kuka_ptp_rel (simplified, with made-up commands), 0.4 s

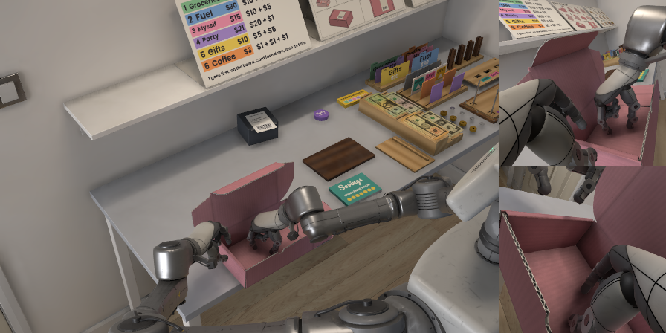R joints 47 26 -64 96 27 -62 47, 649 21 19, 1 1 -100, 86 52 2, 19, tips 15 28 134, 15 80 136, 7 47 80, -11 44 71. L joints 59 62 -89 91 -3 19 94, 645 151 111, -2 -49 -87, -64 68 -36, 17, tips 15 -27 134, 17 -74 135, 7 -47 80, -11 -44 71. Torso joints 704. Base. Camera -199 664 1198, 63 -45 -63, -60 -80 -3

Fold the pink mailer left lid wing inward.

R: PTP_REL {A1 -1.39, A2 0.50, A3 -0.14, A4 3.16, A5 -1.73, A6 -1.79, A7 1.30}
R: GRIP(25.9)
R: SET_thumb({thumb_x 0.0, thumb_y -1.6, thumb_z -0.6})
R: SET_index({index_x 1.2, index_y -4.4, index_z -0.9})
L: PTP_REL {A1 -2.84, A2 -1.38, A3 4.74, A4 -9.99, A5 -1.86, A6 15.74, A7 -14.11}
L: GRIP(18.3)
L: SET_thumb({thumb_x 0.8, thumb_y -2.7, thumb_z -0.4})
L: SET_index({index_x 0.4, index_y 2.7, index_z -0.2})
L: SET_middle({middle_x 0.0, middle_y 0.0, middle_z 1.1})
L: SET_ring({ring_x 0.0, ring_y 0.0, ring_z -2.3})
